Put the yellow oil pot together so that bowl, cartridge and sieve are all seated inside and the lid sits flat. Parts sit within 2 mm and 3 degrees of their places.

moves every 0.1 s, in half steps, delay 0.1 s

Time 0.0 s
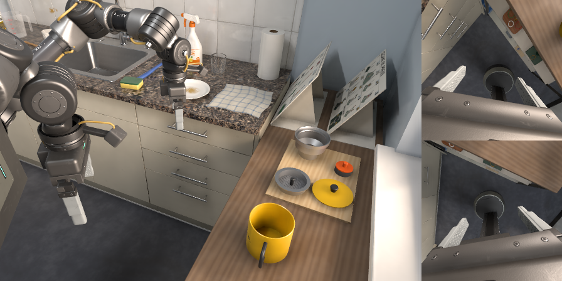C537 R442609353500600500518500402110e438543291 L476632458500600500518500402110e418560478

hold
B502500503
B508500510
B517500521
L502502504 B527501532
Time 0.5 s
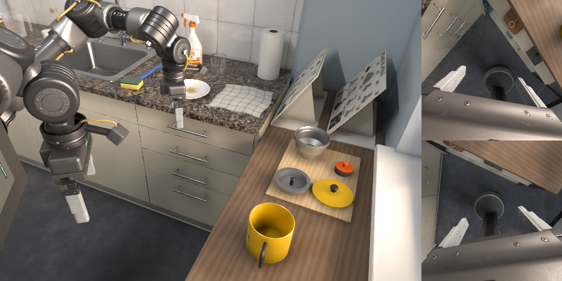C537 R443608355500600500519500402110e440543292 L476631460500600500520500402110e418560479

R507502505 B536501543
R507502507 L505506507 B543502552
B550503561
B557504569
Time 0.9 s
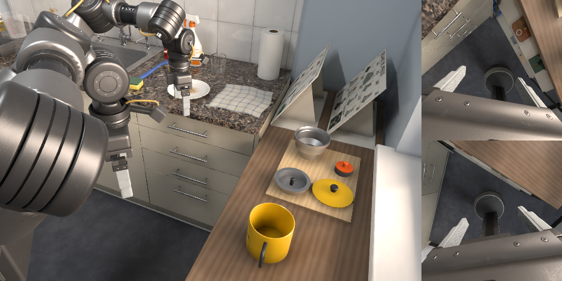C537 R460609371500600500532500405110e460543306 L478632480500600500532500405110e418560490

B561504572
L498500502 B566505578
R503502506 L500502504 B567505581
B570505583
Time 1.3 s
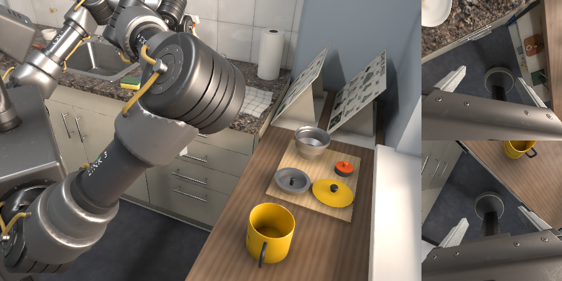C537 R481609403500600500551500414110e494543338 L476632513500600500552500414110e415560509

B571506585
B571506585
B567505580
B565505575
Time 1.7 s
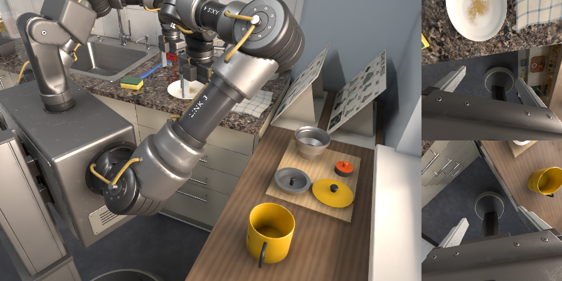C537 R496609443500600500570500429110e525543383 L464632549500600500571500429110e406560530

B560505573
B555504567
B548503556
R497498494 B542503549
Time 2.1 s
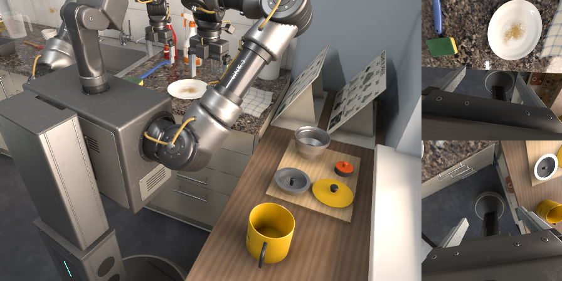C537 R500609479500600500583500445110e541543427 L449632575500600500583500445110e394560546

L502498496 B534502540
B525501529
L501496494 B517501518
R501498494 L502496496 B508501509
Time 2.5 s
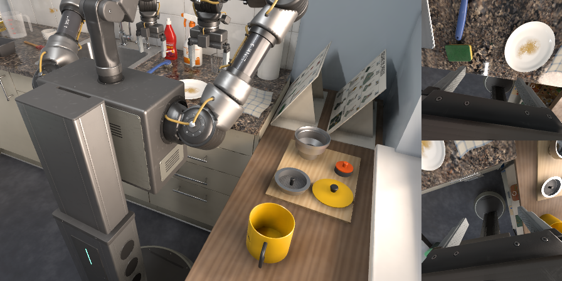C537 R500609498500600500589500454110e547543454 L439632589500600500589500454110e387560554

L502496496 B502501501
B499501494
B499501487
B500501479
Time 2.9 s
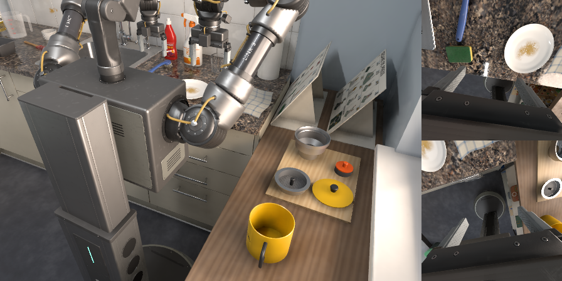C537 R501608497500600500588500453110e548543456 L440632589500600500589500453110e388560556

R502500500 L504500502 B500501471
B500501464
B500501456
R502500496 L502498496 B500501451
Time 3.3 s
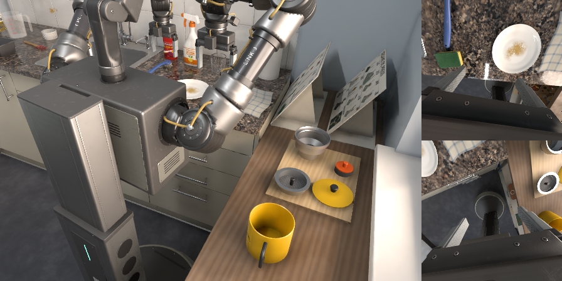C537 R507609491500600500584500446110e550543447 L455632588500600500584500446110e398560559

B500501445
B500501440
B500501434
R502500498 L502500500 B500501429
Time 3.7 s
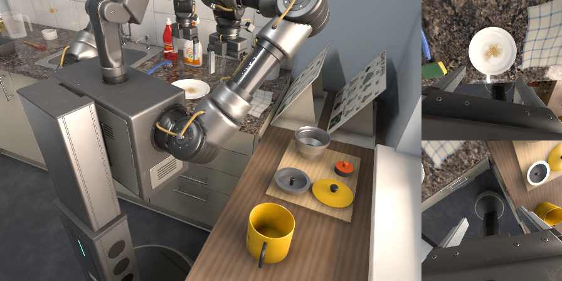C537 R515609478500600500574500433110e551543429 L479632582500600500574500433110e418560562

B501501426
B501501422
L500500498 B501501418
B500501415
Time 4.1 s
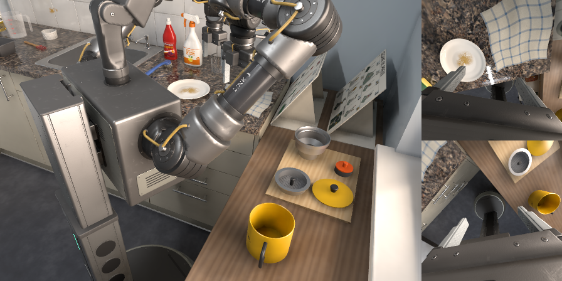C537 R525609456500600500556500417110e546543396 L515632565500600500556500417110e453561561

B501501413
L500498498 B501501412
B501501410
B501501409
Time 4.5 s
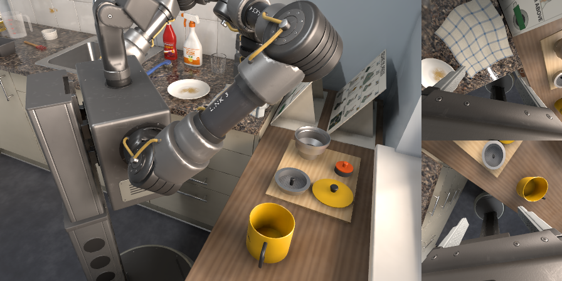C537 R528609434500600500536500407110e537543376 L542632544500600500536500407110e477561554

B501501410
B501501409
B501501411
B501502414
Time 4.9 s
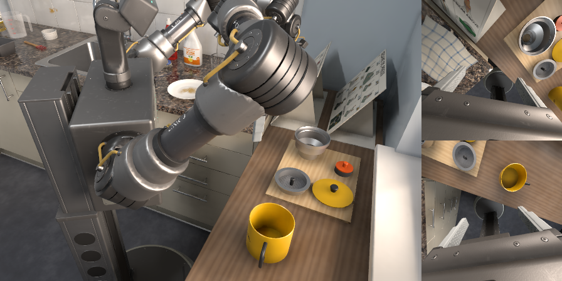C537 R525609410500600500511500401110e519543350 L567632511500600500512500401110e507561538

B501502415
B501502419
B502502421
B502502425
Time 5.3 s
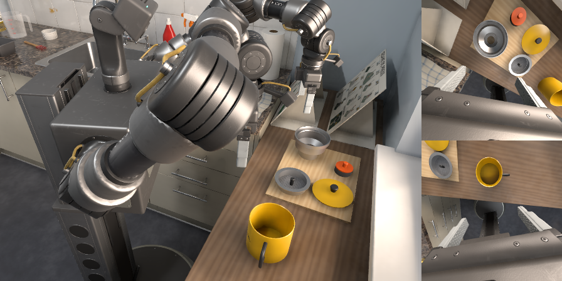C537 R517609388500600500487500401110e498543331 L582632477500600500488500401110e530561517

B502502430
B501502434
B501502441
B501502446
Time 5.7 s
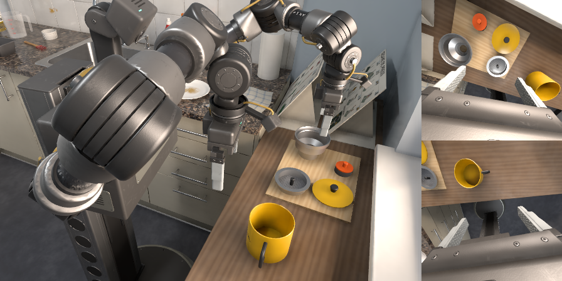C537 R507609372500600500468500405110e476543320 L588632446500600500469500405110e546561495

L498500504 B502502452
R502500502 L500500504 B502502457
R502500502 B501502464
B501502470
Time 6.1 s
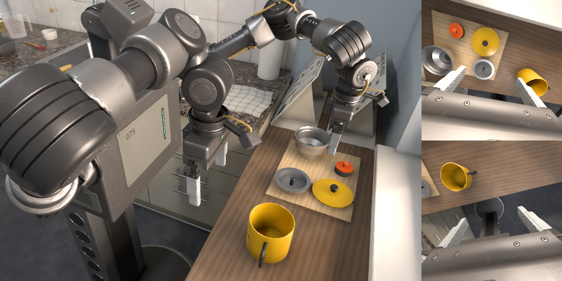C537 R499609362500600500456500410110e460543314 L589632426500600500456500410110e553561478

B501502478
B501502485
R502500502 L500500504 B500502491
hold
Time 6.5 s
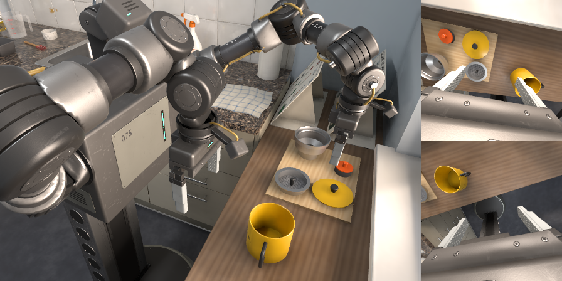C537 R495609358500600500451500413110e452543313 L588632416500600500451500413110e557560469

hold
hold
L500500500
hold
hold
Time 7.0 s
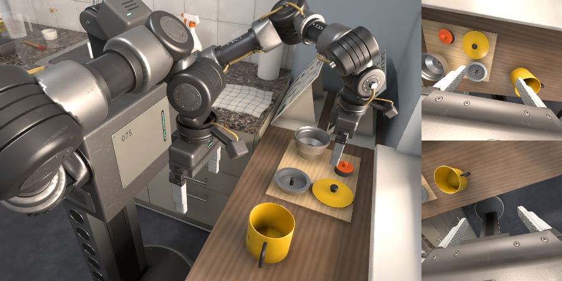C537 R495609358500600500451500413110e452543313 L588632416500600500451500413110e557560469

hold
R491500495500508500500e484494498 L499510526500500500460e497494528 B500500500
R480500486500516500500e465488494 L498520555500500500460e494486557
R465498478500526500500e446484486 L496534589500500500460e496490589
R455498473500532500500e435484481 L496542607500500500460e502506606
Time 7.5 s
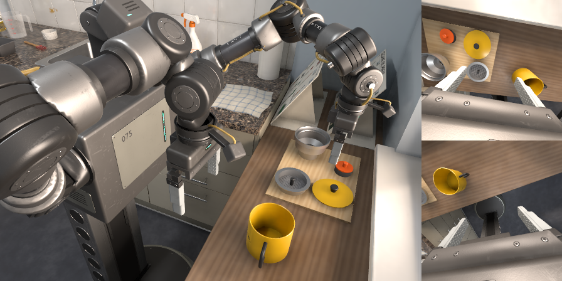C537 R494609357500600500447500415110e449542312 L588634421500600500451500413099e557559474

R448498468500536500500e423484480 L495550617500500500460e505524614
R446500464500536500500e416484483 L497554617500500500460e503534614
R450500465500534500500e420488487 L497556613500500500460e500538607
R454500467500534500500e436496485 L497560613e496542603
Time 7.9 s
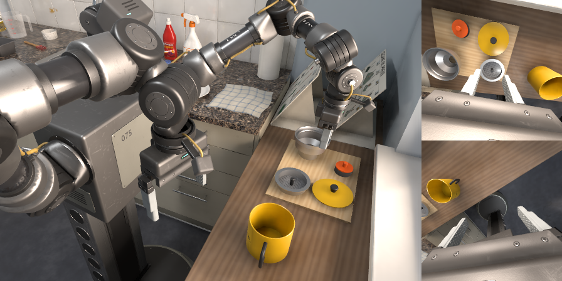C537 R483609350500600500428500431110e431538308 L588644444500600500451500413034e557564499

R463500476500530500500e456504485 L496562611e491546598
R474500483500524500500e472506487 L498562605e488548590
R487500489500514500500 L499558595e487546580
L498548575e489538562
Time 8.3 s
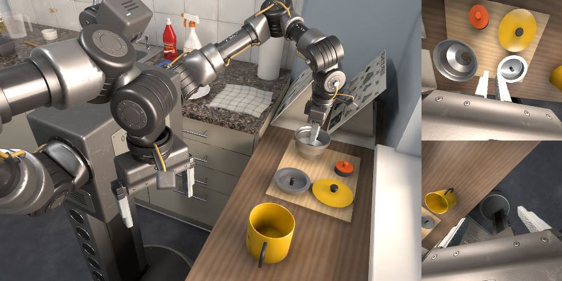C537 R477609346500600500417500444110e425539306 L587654462500600500451500413016e556571514

R498500500 L499530546
hold
L500502504
R500500498
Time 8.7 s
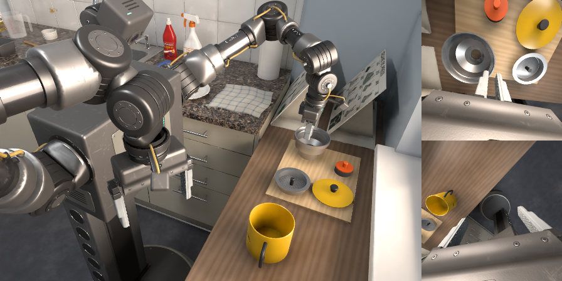C537 R476609346500600500415500447110e424539306 L587661473500600500451500413016e554577522

hold
L500500500500498500500
hold
hold
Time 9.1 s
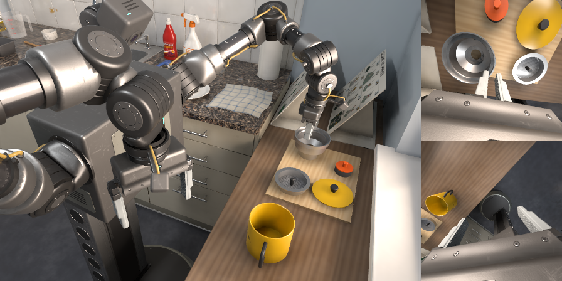C537 R476609346500600500416500446110e425539306 L587661473500600500451500413016e554577522

hold
L503516492
L509534487
L509542487
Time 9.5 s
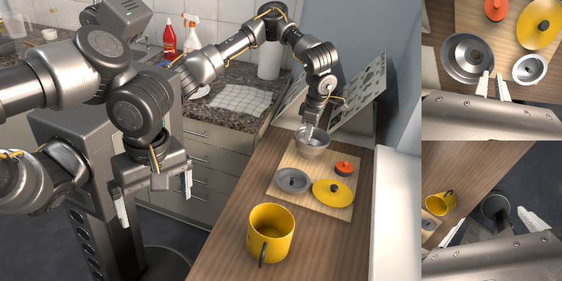C537 R476608346500600500416500446110e425539306 L588664472500600500452500413016e556578521

L505538493
L502530498
L498522502
L498512502
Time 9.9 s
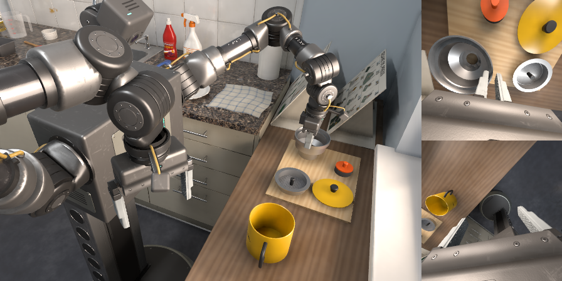C537 R477609346500600500416500446110e425539306 L589670471500600500452500413016e557580520

hold
hold
L500500498500500500484
hold
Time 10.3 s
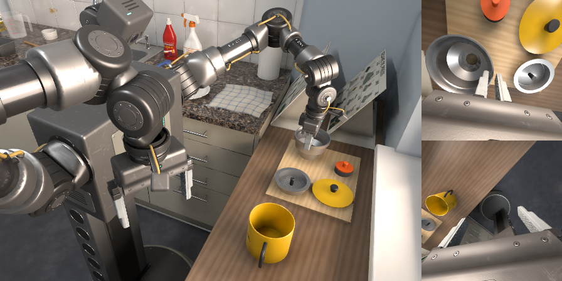C537 R476609346500600500416500446110e425539306 L589671471500600500452500413016e558581520

hold
hold
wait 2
L500478500
L498454496500502500500e488472499
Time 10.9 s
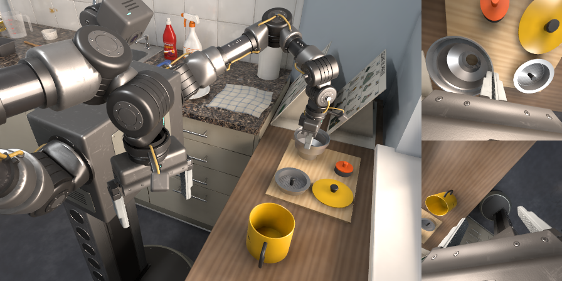C537 R476609346500600500416500446110e425539306 L588671471500600500452500413003e558581520

L488428479500510500500e487456487
L473420459502518500500e489448473
L462424432500528500500e495448458
L452440417500536500500e500450446
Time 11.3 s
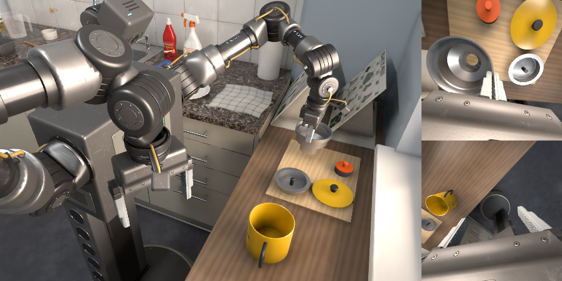C537 R477608346500600500416500446110e424539306 L586660468500600500447500415003e555575518

L447456407500540500500e503454437
L445464406500540500500e504460431
L445470404500540500500e504464425
L442474400500540502500e503466419
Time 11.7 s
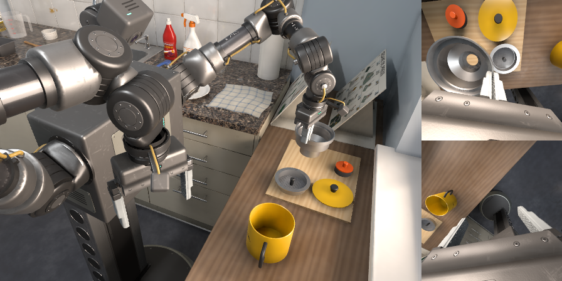C537 R476609346500600500416500446110e425539306 L577650451500600500428500431003e556566507

L442478400500540500500e500468415
L442480398500540500500e498470414
L442482400500540500500e496472410
L442484400500540500500e492476408
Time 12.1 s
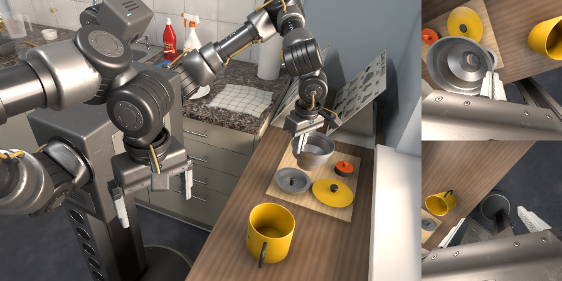C537 R476609346500600500416500446110e424539306 L566646432500600500412500452003e556559491

L442486400500540500500e487478407
L442488398498540500500e483480403
L442490400500540500500
L442492400500540500500
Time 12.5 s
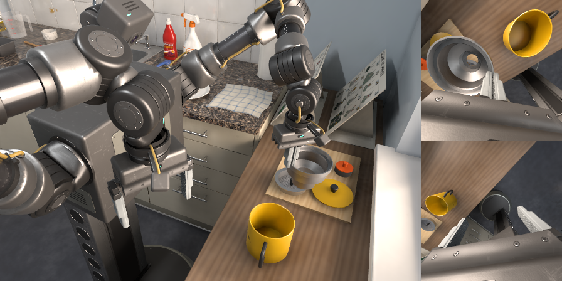C537 R476608346500600500416500446110e425539306 L554643411500600500402500480003e552554469

L445494406500540500500
L450494413498540500500
L458496428498534500500e472494433
L470498447498528500500e474494449
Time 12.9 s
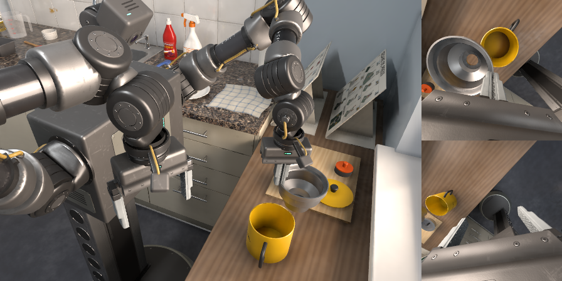C537 R476609346500600500416500446110e425539306 L543642393500600500400500507003e547553452

L485498472
L493498489500506498500
hold
L500500500
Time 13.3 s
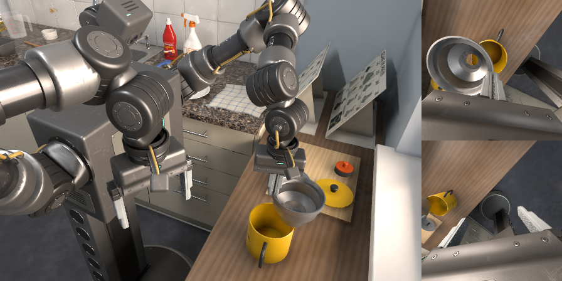C537 R476609346500600500416500446110e424539306 L540642388500600500401500516003e545553448

L500500500500500500500
hold
L500498500
hold
hold
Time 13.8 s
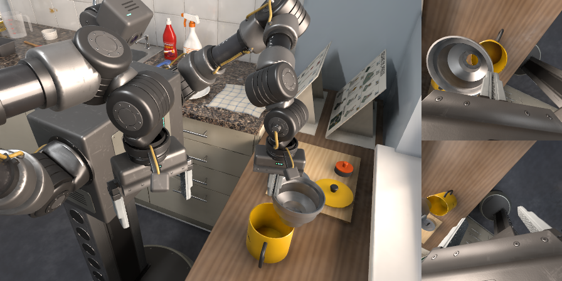C537 R476609346500600500416500446110e424539306 L540642388500600500401500516003e545553448

L490500501
L478500500
L464502502
L454504503
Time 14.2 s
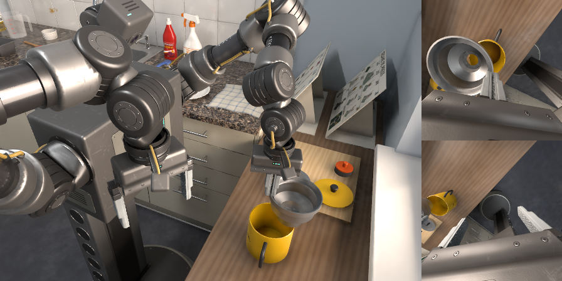C537 R476609346500600500416500446110e424539306 L537642388500600500401500516003e545553448

L450510502498500498500
L454516501
L462522502
L472528501
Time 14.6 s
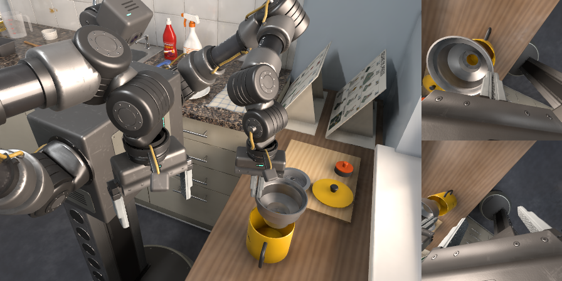C537 R476609346500600500416500446110e424539306 L528645388501600499401501516003e545553446

L482538502
L492546501
L496544500e508522481
L500536500
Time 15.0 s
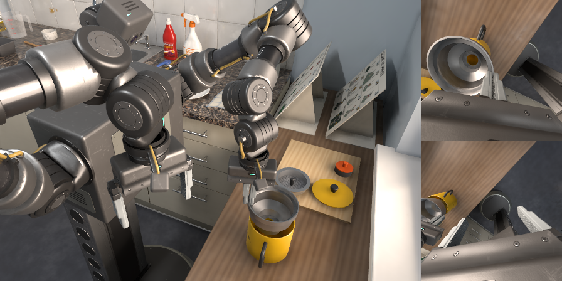C537 R476609346500600500416500446110e424539306 L526652388501600500401501516003e546557443

L500530500
L500528500
L500532500
L500538500
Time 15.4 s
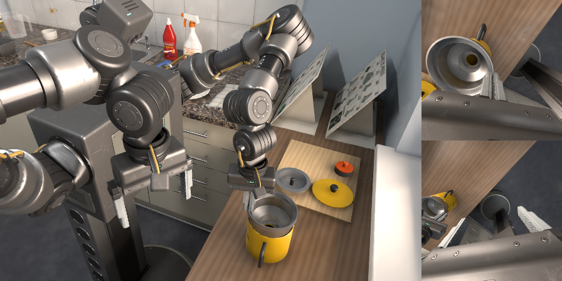C537 R476609346500600500416500446110e424539306 L526658388501600499401501516003e547560441

L500532500
L500526500
hold
L500506502
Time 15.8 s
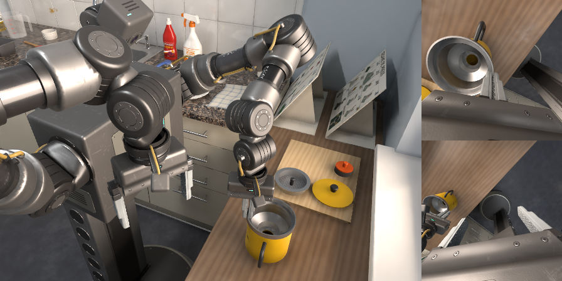C537 R476609346500600500416500446110e424539306 L526664388501600499401501516003e549565438

hold
hold
L500500500500500500514
L500500500500500500513
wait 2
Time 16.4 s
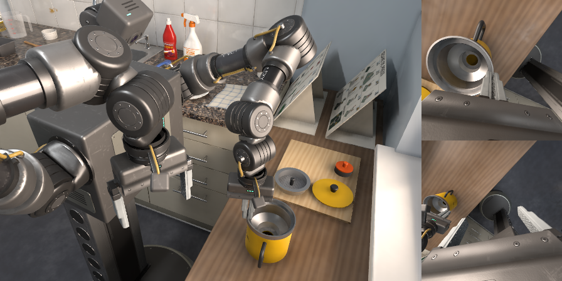C537 R476609346500600500416500446110e424539306 L526664388501600499401501516010e550565438

hold
hold
L500490502
L502470504
L520458514500500500516
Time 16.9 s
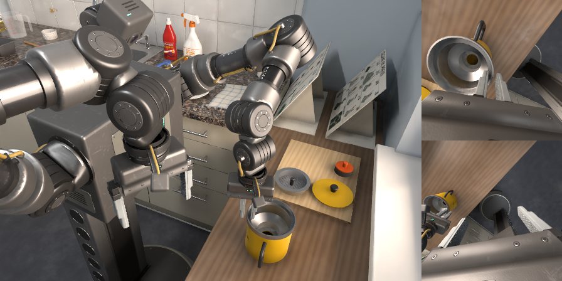C537 R476609346500600500416500446110e424539306 L526663388501600499401501516016e550565438

L546460535e506470556
L571476554
L588490569
L593502572
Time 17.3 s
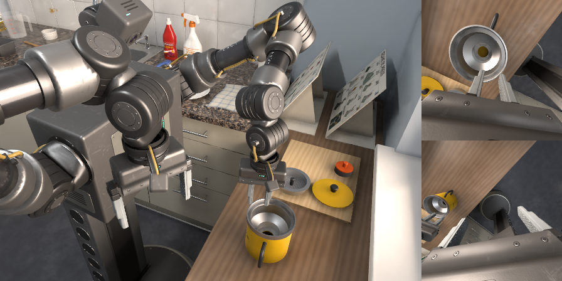C537 R476609346500600500416500446110e424539306 L535657395501600499401501516032e551560448

L597508574
L595514572e525512580
L595516572
L595516572
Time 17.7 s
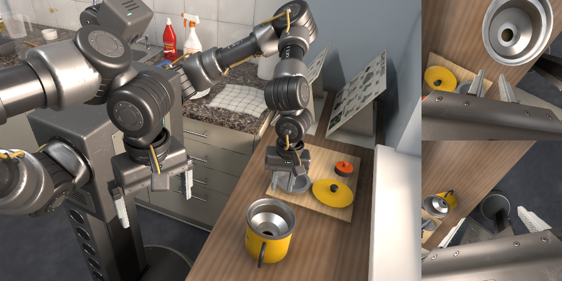C537 R476609346500600500416500446110e424539306 L554659409500600499401500516032e558563464

L595518574
L595520574e522538568
L595522574e521542564
L593522572e516536555
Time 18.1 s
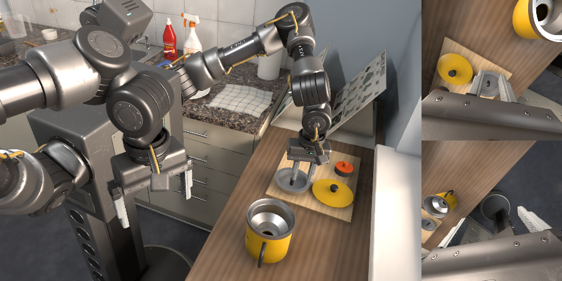C537 R476609346500600500416500446110e424539306 L572662423500600499401500516032e561567478

L594522570e514536549
L593522572e513540545
L593524572
L595524572
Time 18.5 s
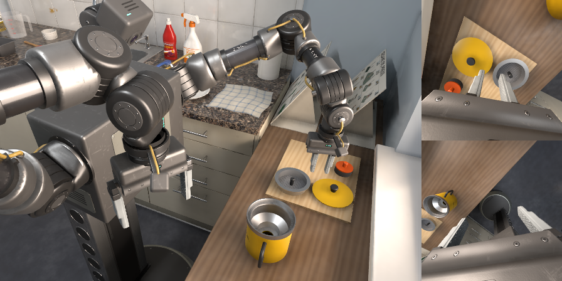C537 R476609346500600500416500446110e424539306 L590666436500600499401500516032e565575488

L595526572
L594524570e513538509
L594524570
L586522565502500500500
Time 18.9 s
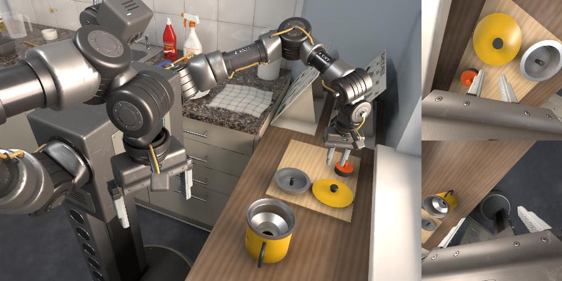C537 R476609346500600500416500446110e424539306 L608671450500600499401500516032e567581492

L575520556
L552514536
L526508517500500498500e506522497
L509502505
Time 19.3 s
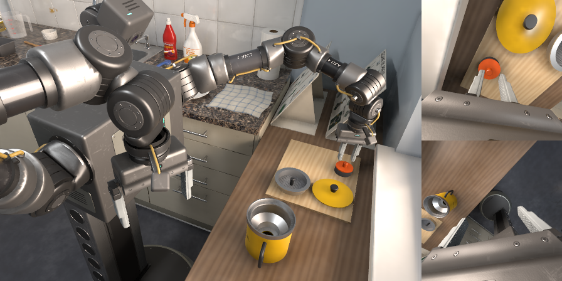C537 R477609346500600500416500446110e425539306 L621675460500600500401500516032e569588489

hold
L502498500
hold
hold
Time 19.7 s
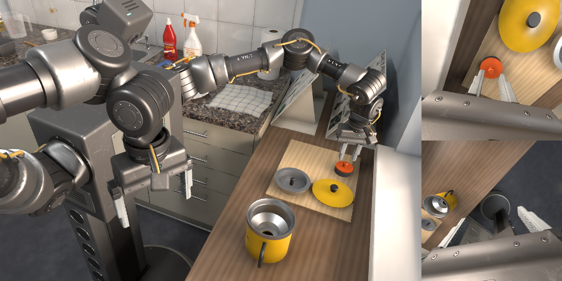C537 R476608346500600500416500446110e424539306 L621675460500600500401500516032e569589490

hold
hold
L498520500
L500538498
L500544500
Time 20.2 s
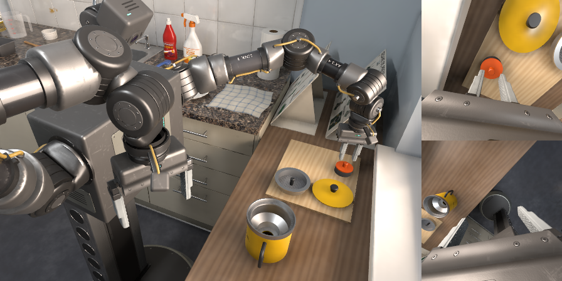C537 R476608346500600500416500446110e424539306 L621676460500600500401500516032e569589490

L502532500
L500518500
hold
hold
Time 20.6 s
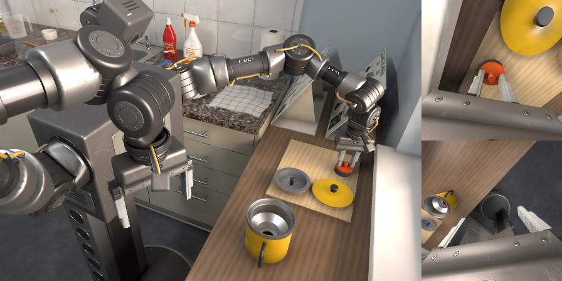C537 R477609346500600500416500446110e424539306 L621683460500600500401500516032e570594490

L500498500500500500468
hold
hold
hold
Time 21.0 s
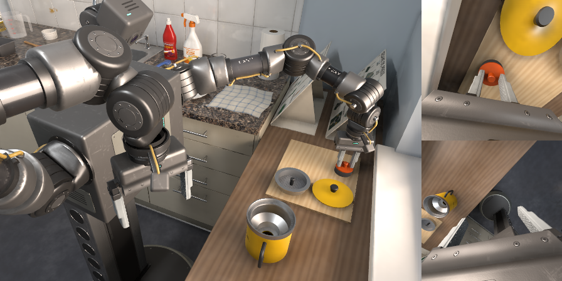C537 R476609346500600500416500446110e424539306 L621683460500600500401500516031e570594490

hold
hold
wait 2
L498476500
L496450496
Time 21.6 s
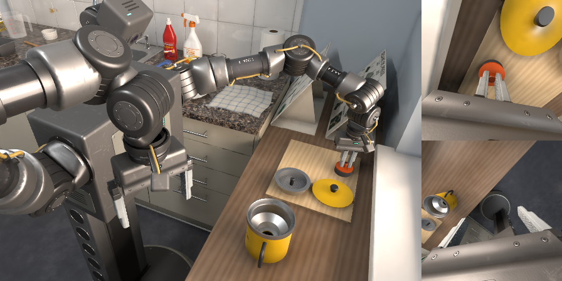C537 R476609346500600500416500446110e424539306 L621683460500600500401500516014e570594489

L478424480
L455416461
L433424441
L421438428
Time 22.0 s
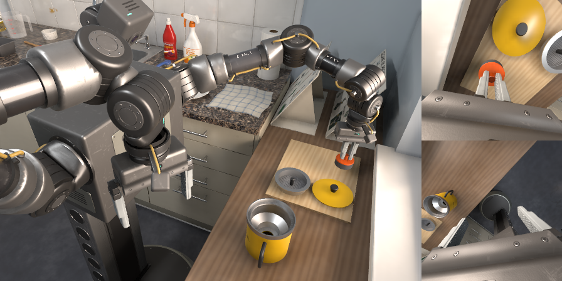C537 R476609346500600500416500446110e424539306 L614667454501600500401501516014e568584492

L415452421e485452488
L412460419e485450476
L408466416e487456471
L408472416e490468467
